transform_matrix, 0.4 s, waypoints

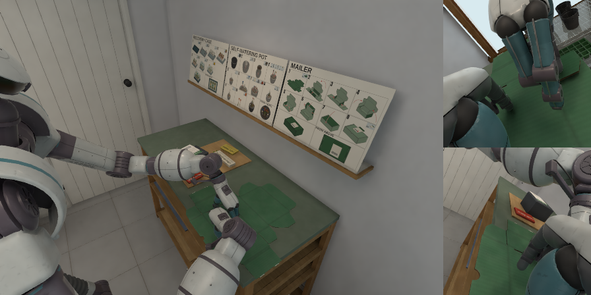R 559 -138 42, 8 27 -96, 25 93 28, 39, tips 22 17 153, 21 99 155, 9 54 93. L 647 -89 18, 1 -1 -100, -16 99 -1, 85, tips 21 16 150, 22 -126 154, 9 -55 93. Base. Camera 220 -685 866, 47 69 -55, 83 -56 -1
right matrix: -0.966 0.246 0.076 0.559 0.257 0.929 0.268 -0.138 -0.005 0.278 -0.960 0.042; gripper: 0.039; thumb: 0.022 0.017 0.153; index: 0.021 0.099 0.155; middle: 0.009 0.054 0.093
left matrix: -0.986 -0.165 0.010 0.647 -0.165 0.986 -0.008 -0.089 -0.008 -0.009 -1.000 0.018; gripper: 0.085; thumb: 0.021 0.016 0.150; index: 0.022 -0.126 0.154; middle: 0.009 -0.055 0.093
base: 0.000 0.000 0.000

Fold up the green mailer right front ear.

right matrix: -0.966 0.246 0.077 0.557 0.257 0.926 0.278 -0.155 -0.003 0.288 -0.958 0.059; gripper: 0.031; thumb: 0.022 0.023 0.153; index: 0.022 0.093 0.155
left matrix: -0.986 -0.166 0.002 0.646 -0.166 0.986 0.000 -0.087 -0.002 0.000 -1.000 0.002; gripper: 0.070; thumb: 0.021 0.008 0.152; index: 0.023 -0.115 0.156; middle: 0.008 -0.054 0.094
